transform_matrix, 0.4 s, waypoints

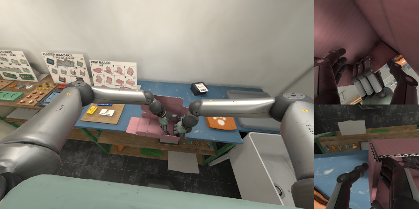R 487 -120 851, 19 5 -98, 0 100 5, 10, tips 0 -4 144, 23 25 145, 0 23 145, -23 22 145. L 512 -62 883, 0 -53 -85, 62 -67 42, 100, tips 0 61 145, 23 -58 146, 0 -57 147, -23 -57 147. Base. Head 6 49. Camera 130 8 1539, 65 7 -76, 10 -99 0
right matrix: -0.982 -0.004 0.186 0.487 0.005 0.999 0.046 -0.120 -0.186 0.046 -0.981 0.851; gripper: 0.010; thumb: 0.000 -0.004 0.144; index: 0.023 0.025 0.145; middle: 0.000 0.023 0.145; ring: -0.023 0.022 0.145
left matrix: 0.787 0.618 0.001 0.512 0.523 -0.665 -0.533 -0.062 -0.329 0.420 -0.846 0.883; gripper: 0.100; thumb: 0.000 0.061 0.145; index: 0.023 -0.058 0.146; middle: 0.000 -0.057 0.147; ring: -0.023 -0.057 0.147
base: 0.000 0.000 0.000
head: 0.104 0.854

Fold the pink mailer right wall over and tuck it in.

right matrix: -0.983 -0.003 0.184 0.488 0.006 0.999 0.051 -0.122 -0.184 0.051 -0.982 0.850; gripper: 0.008; index: 0.023 0.024 0.145; middle: 0.000 0.022 0.145; ring: -0.023 0.020 0.145
left matrix: 0.773 0.634 -0.025 0.512 0.540 -0.678 -0.498 -0.058 -0.333 0.371 -0.867 0.865; gripper: 0.086; thumb: 0.000 0.043 0.146
base: 0.000 0.000 -0.001
head: 0.107 0.854
